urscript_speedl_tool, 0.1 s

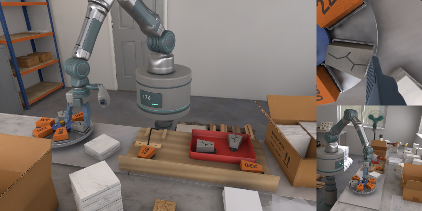R -319 478 845, 0 100 0, 98 0 -19, 77. Base. Camera 1353, 0 42 91, 100 1 0

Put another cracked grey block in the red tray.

speedl(in_tool([-0.002, -0.010, 0.041, 0.00, 0.00, 0.00]), a=5)
rq_move(37)
set_base([0.000, 0.000, 0.00])
